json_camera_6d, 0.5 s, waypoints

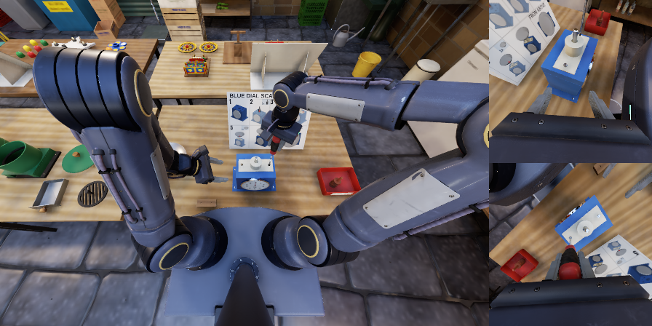R 109 -64 579, -1 47 88, -83 -49 25, 29. L -91 32 667, 66 16 73, 30 84 -45, 72. Base. Head 0 62. Camera 789, 0 -47 -88
{"right": {"position": [0.109, -0.064, 0.579], "rotation": [-0.553, 0.735, -0.392, -0.833, -0.491, 0.254], "gripper": 0.029}, "left": {"position": [-0.091, 0.032, 0.667], "rotation": [0.684, -0.520, -0.511, 0.301, 0.840, -0.452], "gripper": 0.072}, "base": [0.000, 0.000, 0.000], "head": [0.000, 1.080]}

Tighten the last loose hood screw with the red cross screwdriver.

{"right": {"position": [0.108, -0.074, 0.560], "rotation": [0.028, 0.881, -0.472, -1.000, 0.022, -0.018], "gripper": 0.000}, "left": {"position": [-0.091, 0.032, 0.666], "rotation": [0.685, -0.520, -0.511, 0.301, 0.840, -0.452], "gripper": 0.072}, "base": [0.000, 0.000, 0.000], "head": [0.001, 1.078]}
